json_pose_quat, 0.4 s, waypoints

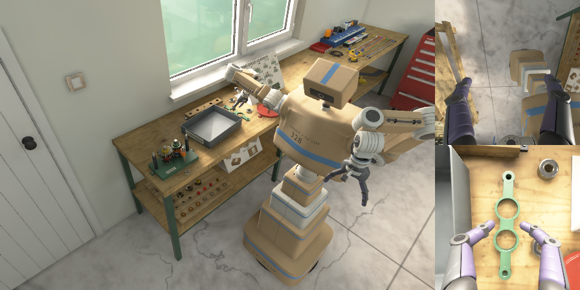R -126 -676 53, 0 -42 -91, -100 -1 0, 44, tips 0 -31 146, 0 30 147. L 328 281 366, 0 0 -100, 0 -100 0, 126, tips 0 75 146, 0 -74 147. Base. Camera 1105 427 1151, -51 -55 -66, -73 68 0
{"right": {"position": [-0.126, -0.676, 0.053], "rotation": [0.150, 0.693, -0.688, 0.153], "gripper": 0.044, "thumb": [0.000, -0.031, 0.146], "index": [0.000, 0.030, 0.147]}, "left": {"position": [0.328, 0.281, 0.366], "rotation": [0.000, 1.000, 0.000, -0.001], "gripper": 0.126, "thumb": [0.000, 0.075, 0.146], "index": [0.000, -0.074, 0.147]}, "base": [0.000, 0.000, 0.000]}

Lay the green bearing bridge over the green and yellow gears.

{"right": {"position": [-0.125, -0.675, 0.016], "rotation": [0.155, 0.693, -0.688, 0.153], "index": [0.000, 0.030, 0.146]}, "left": {"rotation": [0.000, 1.000, 0.000, 0.000]}}
